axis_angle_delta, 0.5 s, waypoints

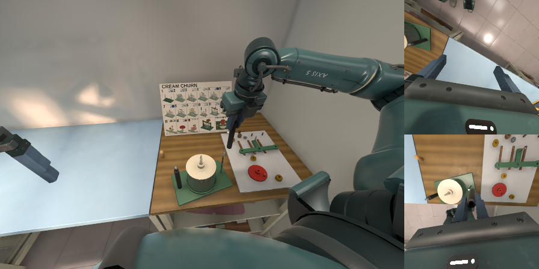R 386 -277 1142, 21 -1 -98, -7 -100 0, 18. L 338 214 1201, 0 0 -100, 0 100 0, 110. Base. Camera 106 -35 1410, 69 -31 -66, -42 -91 0

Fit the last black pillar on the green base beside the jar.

right position: -0.9 2.3 -1.1; rotation: 0.67 0.69 0.26 0.4; gripper: 0.0
left position: 0.0 0.0 0.0
base: 0.0 0.0 0.0
